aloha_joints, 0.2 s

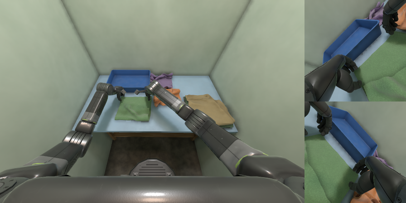R joints 49 0 -55 57 20 -58 32, 595 35 48, 0 0 -100, 96 28 0, 35, tips 15 22 124, 21 72 126, 4 72 125, -13 73 122, -27 75 110. L joints 32 19 -18 74 25 -63 1, 592 244 46, 0 0 -100, -98 18 0, 37, tips 15 -21 125, 21 -72 125, 4 -73 125, -13 -73 122, -27 -75 109. Torso joints 380. Base. Head 0 52. Camera 69 2 665, 61 0 -79, 0 -100 0
[0.562, 0.334, -0.316, 1.285, 0.438, -1.098, 0.016, 0.38, 0.015, -0.021, 0.125, 0.021, -0.072, 0.125, 0.004, -0.073, 0.125, -0.013, -0.073, 0.122, -0.027, -0.075, 0.109, 0.863, 0.001, -0.954, 0.990, 0.341, -1.008, 0.559, 0.37, 0.015, 0.022, 0.124, 0.021, 0.072, 0.126, 0.004, 0.072, 0.125, -0.013, 0.073, 0.122, -0.027, 0.075, 0.110, 0.380, 0.000, 0.000, 0.000, 0.000, 0.906]

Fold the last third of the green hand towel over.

[0.577, 0.318, -0.323, 1.220, 0.428, -1.054, 0.007, 0.38, 0.015, -0.021, 0.125, 0.021, -0.072, 0.125, 0.004, -0.072, 0.125, -0.013, -0.073, 0.122, -0.027, -0.075, 0.109, 0.882, -0.021, -0.972, 0.899, 0.367, -0.948, 0.548, 0.37, 0.015, 0.022, 0.124, 0.021, 0.072, 0.126, 0.004, 0.072, 0.125, -0.013, 0.073, 0.122, -0.027, 0.075, 0.110, 0.380, 0.000, 0.000, 0.000, -0.001, 0.906]
